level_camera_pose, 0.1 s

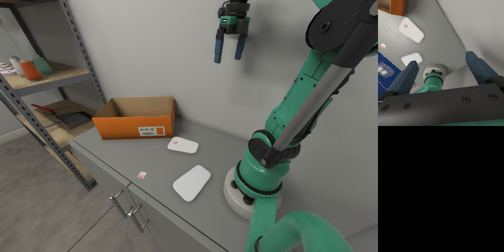R 119 71 449, -2 100 5, 84 -1 55, 76. Camera 402, 0 59 81, 100 0 0
R530518362498600505584499555076

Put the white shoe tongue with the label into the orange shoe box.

R525524361494599510580499560076
